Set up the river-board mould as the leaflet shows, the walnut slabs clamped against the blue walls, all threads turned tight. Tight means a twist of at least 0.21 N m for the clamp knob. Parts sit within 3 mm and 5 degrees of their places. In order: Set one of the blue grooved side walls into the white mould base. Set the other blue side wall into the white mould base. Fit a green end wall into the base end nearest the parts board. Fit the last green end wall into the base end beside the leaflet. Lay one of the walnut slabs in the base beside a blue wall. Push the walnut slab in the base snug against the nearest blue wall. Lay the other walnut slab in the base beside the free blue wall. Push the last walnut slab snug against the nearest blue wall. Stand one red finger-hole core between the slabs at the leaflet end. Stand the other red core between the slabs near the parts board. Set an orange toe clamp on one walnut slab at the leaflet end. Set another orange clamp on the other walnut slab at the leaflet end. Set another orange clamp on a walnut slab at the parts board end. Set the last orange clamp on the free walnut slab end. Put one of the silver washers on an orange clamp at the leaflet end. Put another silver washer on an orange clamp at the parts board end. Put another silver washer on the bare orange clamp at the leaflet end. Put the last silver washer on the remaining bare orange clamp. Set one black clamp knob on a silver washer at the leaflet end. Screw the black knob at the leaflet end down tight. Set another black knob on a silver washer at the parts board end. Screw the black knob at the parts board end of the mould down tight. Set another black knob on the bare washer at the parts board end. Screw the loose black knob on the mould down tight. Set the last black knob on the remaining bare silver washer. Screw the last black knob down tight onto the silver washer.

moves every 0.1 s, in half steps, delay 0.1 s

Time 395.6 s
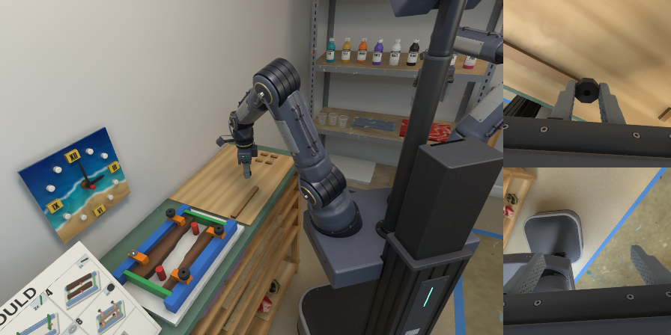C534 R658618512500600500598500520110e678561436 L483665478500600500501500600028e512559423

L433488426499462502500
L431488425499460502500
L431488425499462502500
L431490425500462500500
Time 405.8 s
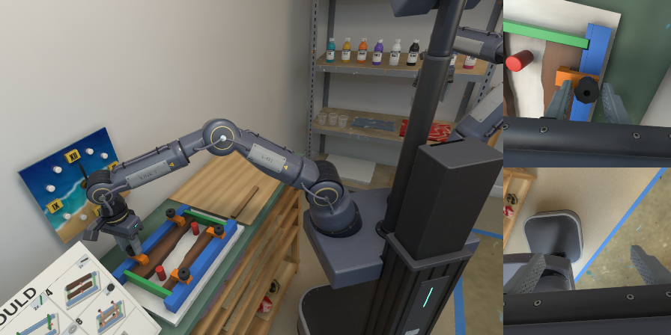C534 R658618512500600500598500520110e678561436 L403663390500600500403500526038e473591420

L501498498500482500500
hold
hold
L502498501500500500461
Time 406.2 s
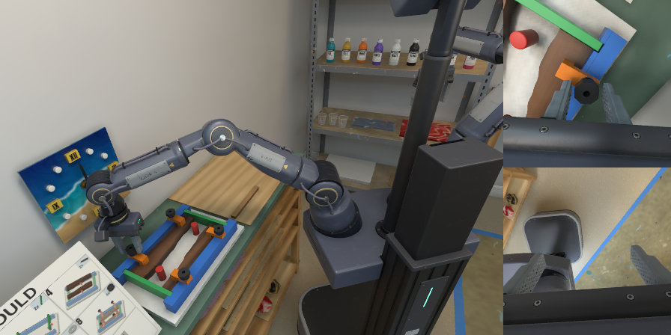C534 R658618512500600500598500520110e678561436 L402663390501600500400501502038e473591421

hold
hold
L503498499
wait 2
L503498499500518500500
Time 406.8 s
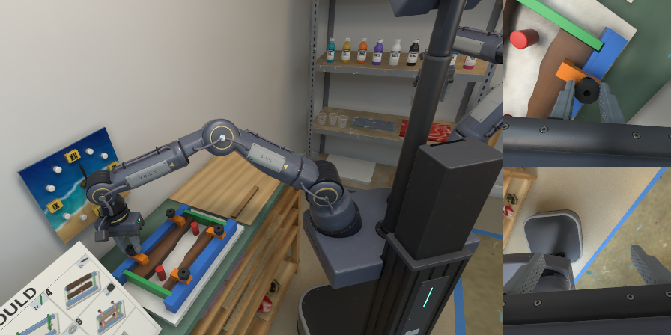C534 R658618512500600500598500520110e678561436 L403663390501600501400501502029e473591421

L503498499500558500500
L503498499502592501500
L503498499502606501500
L503498499502610501500
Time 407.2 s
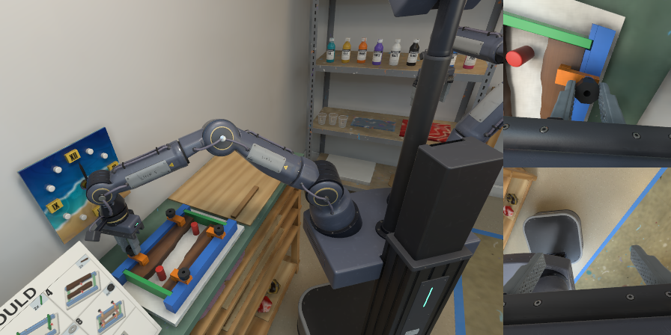C534 R658618512500600500598500520110e678561436 L403663390501600500407501537028e473591420

L503498499502610501500
L503498499502610501500
L503498499502610501500
L503498499502608501500
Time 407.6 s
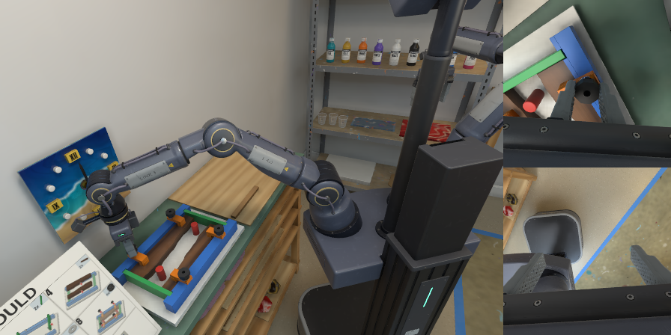C534 R658618512500600500598500520110e678561436 L402663390501600500461501592028e474590417

L503498499502610501500
L503498499503610499500
L503498499503610499500
L503498499503608499500
